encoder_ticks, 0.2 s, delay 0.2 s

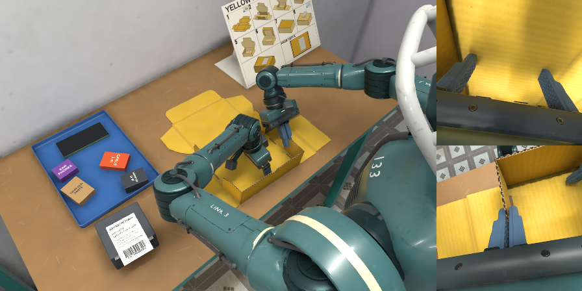R joints 70 15 -92 50 100 -102 35, 454 -136 49, -58 -1 -81, -2 100 0, 3. L joints 69 15 -97 79 79 -59 -25, 460 -26 17, 1 -28 -96, 100 1 0, 91. Torso joints 480. Base. Camera 3 415 879, 52 -34 -78, -55 -83 -1
2846,2221,1007,2619,3184,889,2445,3,2833,2222,942,2949,2943,1375,1769,91,480,0,0,2048

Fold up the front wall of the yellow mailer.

2840,2227,1004,2632,3177,904,2450,4,2827,2221,934,2951,2935,1379,1773,92,479,0,0,2048
